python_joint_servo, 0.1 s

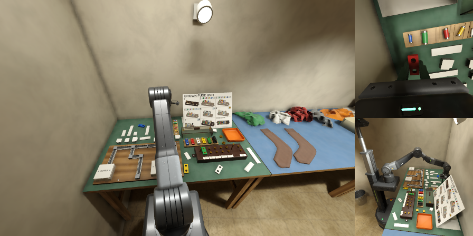R joints -7 68 38 0 73 99, 778 17 60, 0 0 -100, -100 5 0, 25. Torso joints 469. Base. Camera -80 -6 704, 79 -6 -61, -7 -100 0
arm.servo_j([-0.114, 1.192, 0.665, 0.001, 1.280, 1.730])
arm.gripper.move(0.025)
torso.move(0.469)
base.move(0.000, 0.000, 0.000)

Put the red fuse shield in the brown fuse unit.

arm.servo_j([-0.101, 1.098, 0.710, 0.001, 1.331, 1.747])
arm.gripper.move(0.019)
